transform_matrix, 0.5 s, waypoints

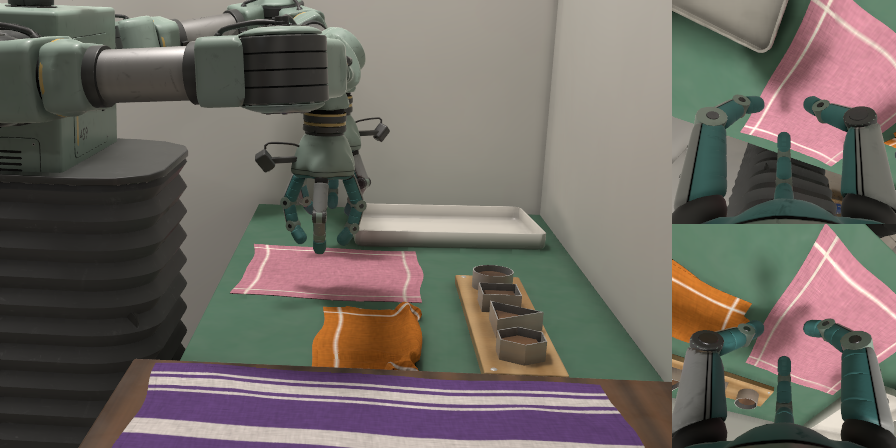R 433 -13 85, 0 -1 -100, 0 100 -1, 52, tips 0 -34 146, 29 17 147, -29 17 146. L 437 204 84, 1 0 -100, 87 -50 1, 52, tips 0 34 147, 29 -17 147, -29 -17 146. Base. Camera 503 -1335 433, -4 97 -24, 100 5 3
right matrix: -1.000 0.003 0.000 0.433 0.003 1.000 -0.008 -0.013 0.000 -0.008 -1.000 0.085; gripper: 0.052; thumb: 0.000 -0.034 0.146; index: 0.029 0.017 0.147; middle: -0.029 0.017 0.146
left matrix: 0.501 0.865 0.007 0.437 0.865 -0.501 -0.004 0.204 -0.001 0.008 -1.000 0.084; gripper: 0.052; thumb: 0.000 0.034 0.147; index: 0.029 -0.017 0.147; middle: -0.029 -0.017 0.146
base: 0.000 0.000 0.000

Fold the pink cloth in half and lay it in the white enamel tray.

right matrix: -1.000 0.003 -0.001 0.430 0.003 1.000 -0.002 -0.007 0.001 -0.002 -1.000 0.012; thumb: 0.000 -0.034 0.147; index: 0.030 0.017 0.146
left matrix: 0.509 0.861 0.002 0.435 0.861 -0.509 0.000 0.208 0.001 0.002 -1.000 0.011; gripper: 0.053
